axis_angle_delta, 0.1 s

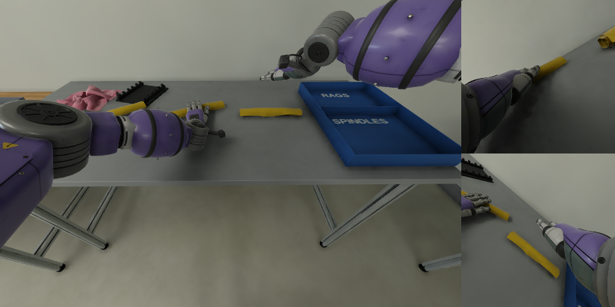R 684 -152 979, 9 2 -100, 98 18 9, 29, tips 55 104 74, 27 143 97, 4 153 102, -18 145 97. L 754 123 821, 54 5 -84, -82 -22 -53, 30, tips 56 -104 74, 27 -143 97, 4 -153 102, -18 -145 97. Base. Head 0 46. Camera 187 0 1239, 70 0 -72, 0 -100 0

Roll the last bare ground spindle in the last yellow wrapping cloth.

right position: 0.0 0.0 0.0; gripper: 3.0; thumb: 0.0 0.0 0.0; index: 0.0 0.1 0.0; middle: 0.0 0.0 0.0; ring: 0.0 0.0 0.0
left position: 0.0 -0.1 -0.2; rotation: -0.59 0.73 -0.34 0.5; gripper: 2.9; index: 0.0 0.0 0.0; middle: 0.0 0.0 0.0; ring: 0.0 0.2 0.3
base: 0.0 0.0 0.0
head: 0.0 -0.1
